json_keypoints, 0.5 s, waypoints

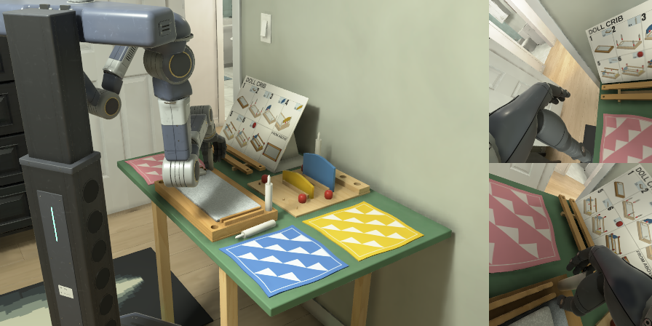R 474 -118 66, -1 -3 -100, 99 17 -1, 47, tips 15 15 124, 21 77 125, 3 77 125, -13 74 121, -28 78 110. L 582 111 336, 2 1 -100, -100 -1 -2, 96, tips 15 12 123, 21 -106 124, 4 -106 125, -13 -107 122, -28 -104 102. Base. Camera -1029 -873 783, 85 35 -40, 38 -93 0
{"right": {"points": [475.0, -114.8, 185.9, 441.0, -124.0, 66.4, 506.9, -112.7, 65.4], "thumb": [15.1, 15.3, 124.3], "index": [21.5, 77.4, 125.2], "middle": [3.4, 77.1, 124.8], "ring": [-12.6, 73.9, 121.2], "little": [-28.2, 78.0, 109.5]}, "left": {"points": [580.2, 110.5, 456.4, 524.5, 110.7, 335.3, 640.5, 111.6, 337.5], "thumb": [15.0, 12.0, 123.1], "index": [21.1, -105.7, 124.2], "middle": [4.0, -106.2, 125.3], "ring": [-12.5, -106.9, 121.5], "little": [-28.1, -104.4, 102.2]}, "base": [0.0, 0.0, 0.000]}

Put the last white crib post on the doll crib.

{"right": {"points": [474.7, -114.4, 193.2, 440.9, -123.6, 73.8, 506.3, -112.3, 72.8], "thumb": [15.2, 16.3, 124.9], "index": [21.4, 78.0, 125.1], "middle": [3.5, 77.7, 124.8], "ring": [-12.6, 78.1, 121.2], "little": [-27.9, 79.4, 109.4]}, "left": {"points": [580.1, 110.4, 456.3, 524.5, 110.7, 335.1, 640.5, 111.6, 337.5]}, "base": [-0.1, 0.0, 0.000]}
